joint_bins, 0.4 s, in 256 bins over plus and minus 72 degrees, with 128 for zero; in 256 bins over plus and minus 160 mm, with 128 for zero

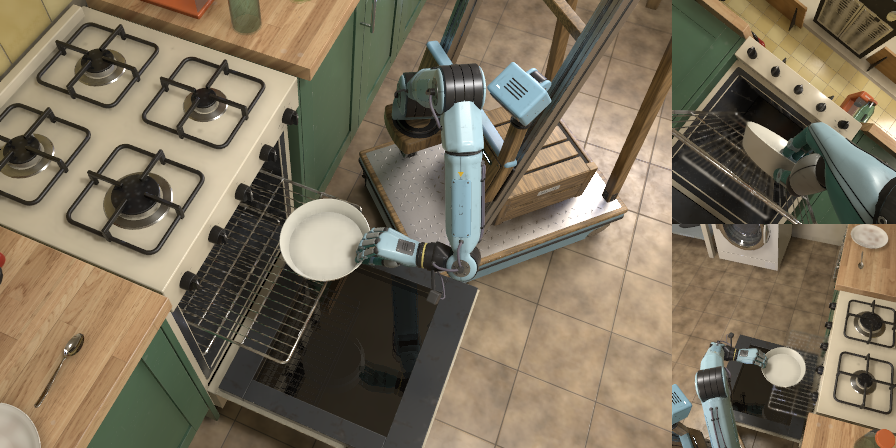R joints -72 35 2 105 -69 96 143, 646 347 645, 55 -41 -73, 59 -44 68, 0, tips 14 39 124, 21 54 126, 4 53 125, -12 54 120, -27 62 108. Torso joints 199. Camera 983 985 2012, -20 -47 -86, -93 37 1

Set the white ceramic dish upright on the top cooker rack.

125 126 125 128 129 128 126 0 128 128 128 128 128 128 128 128 128 128 128 128 128 128 128 105
